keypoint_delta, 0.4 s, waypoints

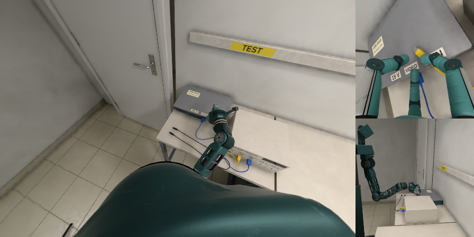R 213 564 429, 9 67 74, 3 74 -67, 24, tips 0 -20 152, 18 10 152, -18 10 152. Base. Head -17 55. Camera 1467, 0 82 57, 100 0 0

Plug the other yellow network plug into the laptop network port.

R519510512489497503483504498t500500499i500500500m500500500 B500500500 E501500
